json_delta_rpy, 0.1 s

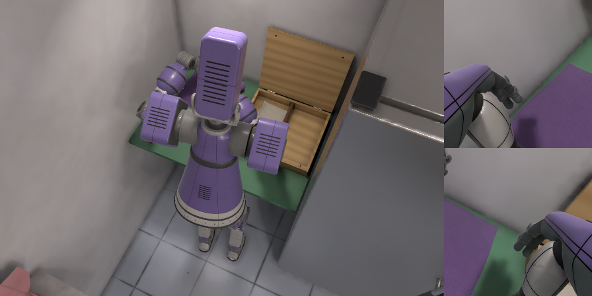R 463 55 113, 7 4 -100, 96 -29 6, 69, tips 15 5 124, 24 89 125, 7 89 125, -10 40 66. L 556 230 113, 7 2 -100, -92 38 -6, 69, tips 15 -5 124, 23 -89 125, 6 -89 125, -10 -40 66. Base. Camera -643 -246 1687, 45 15 -88, 29 -96 -2

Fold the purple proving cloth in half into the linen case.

{"right": {"position": {"x": 9.6, "y": 9.6, "z": -5.6}, "rotation": {"roll": -0.4, "pitch": 0.8, "yaw": 2.5}, "grip": 0.71}, "left": {"position": {"x": -0.9, "y": 16.9, "z": -5.2}, "rotation": {"roll": -0.4, "pitch": 1.0, "yaw": 3.3}}}
